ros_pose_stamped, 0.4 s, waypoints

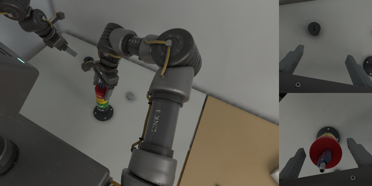R 441 79 193, -23 12 -96, 45 89 0, 84. L 541 326 224, 47 -18 -86, -37 -93 0, 84. Base. Camera 63 -226 863, 55 19 -81, 47 -87 11
right_pose: {position: {x: 0.4415, y: 0.0787, z: 0.1933}, orientation: {x: -0.228, y: -0.965, z: -0.032, w: 0.129}}
right_gripper: {position: 0.0843}
left_pose: {position: {x: 0.5410, y: 0.3258, z: 0.2239}, orientation: {x: 0.948, y: -0.184, z: 0.256, w: 0.047}}
left_gripper: {position: 0.0845}
base: {forward: 0.0000, left: 0.0000, turn_left: 0.000}

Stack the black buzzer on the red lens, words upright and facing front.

right_pose: {position: {x: 0.4585, y: 0.0602, z: 0.2493}, orientation: {x: -0.232, y: -0.964, z: -0.033, w: 0.128}}
left_pose: {position: {x: 0.5771, y: 0.3297, z: 0.1865}, orientation: {x: 0.960, y: -0.181, z: 0.210, w: 0.039}}
base: {forward: 0.0001, left: 0.0000, turn_left: 0.000}
